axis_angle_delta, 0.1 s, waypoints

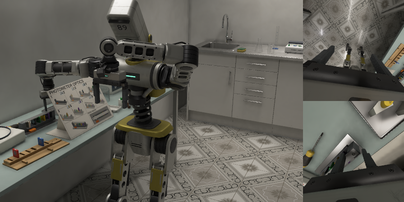R -79 -687 891, 0 0 -100, -83 56 0, 50. L 448 126 1216, 0 0 -100, 0 -100 0, 110. Base. Camera 1479 832 1639, -84 -44 -32, -46 89 0

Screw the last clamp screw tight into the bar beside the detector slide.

right position: 0.0 0.0 0.4; rotation: -0.36 0.15 -0.92 0.2; gripper: 4.9
left position: 0.0 0.1 0.0
base: 0.0 0.0 0.0
